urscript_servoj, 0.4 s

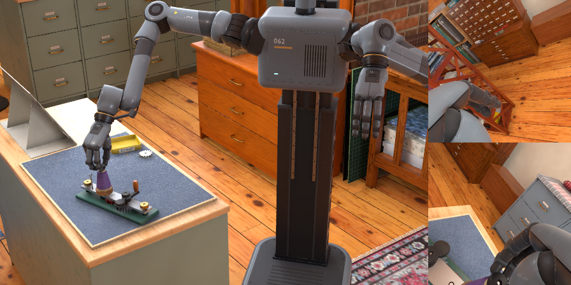R joints -50 95 12 104 64 -17 35, 438 -592 155, 0 0 -100, 98 -20 0, 19, tips 16 30 123, 25 65 125, 6 66 124, -14 42 56. L joints 44 64 -19 127 59 -98 53, 566 218 445, 0 1 -100, -100 1 0, 96, tips 17 13 122, 29 -106 123, 6 -107 125, -18 -107 121. Torso joints 720. Base. Camera 1977 253 1094, -85 -26 -45, -27 96 -3
servoj([-0.8781, 1.6515, 0.2028, 1.8185, 1.1243, -0.3031, 0.6177]) # right
rq_move(206) # right
set_thumb([0.016, 0.030, 0.123]) # right
set_index([0.025, 0.065, 0.125]) # right
set_middle([0.006, 0.066, 0.124]) # right
set_ring([-0.014, 0.042, 0.056]) # right
servoj([0.7736, 1.1253, -0.3247, 2.2210, 1.0375, -1.7137, 0.9167]) # left
rq_move(0) # left
set_thumb([0.017, 0.013, 0.122]) # left
set_index([0.029, -0.106, 0.123]) # left
set_middle([0.006, -0.107, 0.125]) # left
set_ring([-0.018, -0.107, 0.121]) # left
set_torso([0.720])
set_base([0.000, 0.000, 0.0000])

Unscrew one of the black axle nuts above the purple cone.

servoj([-0.7808, 1.6648, 0.2025, 1.7364, 1.7805, -0.3567, -0.1784]) # right
rq_move(244) # right
set_thumb([0.018, 0.038, 0.121]) # right
set_index([0.025, 0.059, 0.123]) # right
set_middle([0.006, 0.060, 0.123]) # right
set_ring([-0.014, 0.043, 0.056]) # right
servoj([0.7786, 1.1237, -0.3276, 2.2188, 1.0381, -1.7165, 0.9173]) # left
set_base([0.000, 0.000, 0.0004])
